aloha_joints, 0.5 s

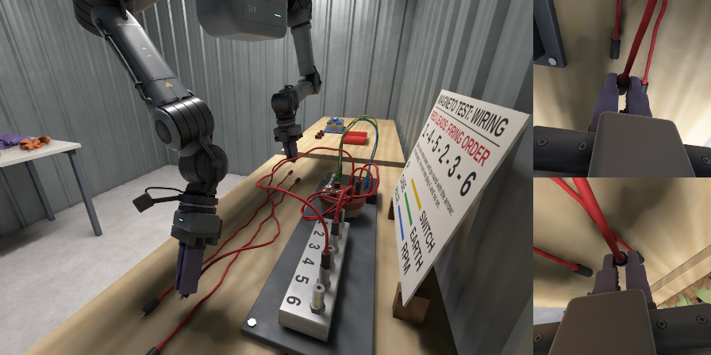R joints 30 63 -74 71 -30 -37 7, 405 -610 66, 21 -46 -86, 93 -16 32, 13. L joints 6 17 -76 103 6 -92 -11, 210 -3 95, 14 11 -98, -98 -15 -16, 13. Torso joints 693. Base. Camera 721 -768 396, -59 71 -39, 77 64 -2
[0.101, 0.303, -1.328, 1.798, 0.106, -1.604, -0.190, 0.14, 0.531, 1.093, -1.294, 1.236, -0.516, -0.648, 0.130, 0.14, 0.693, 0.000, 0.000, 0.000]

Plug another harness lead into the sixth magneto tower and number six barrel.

[0.298, 0.227, -1.634, 1.759, 0.295, -1.372, 0.121, 0.00, 0.465, 1.173, -1.211, 1.214, -0.347, -0.319, 0.245, 0.00, 0.693, 0.000, 0.000, 0.000]
